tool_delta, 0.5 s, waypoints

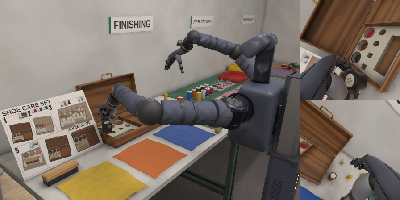R 151 341 1533, 0 100 0, -74 0 67, 96, tips 15 -12 123, 21 106 124, 4 106 125, -13 107 122, -28 104 102. L -197 554 1223, -19 98 -10, 47 0 -88, 43, tips 15 -17 124, 24 -75 125, 6 -75 125, -10 -42 56, -22 -42 51. Base. Camera 680, 1 33 94, 100 -3 0

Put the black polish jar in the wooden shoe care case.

L506369515507500534486t502479495i499510498m500511497r500500500l501501501 B500500500
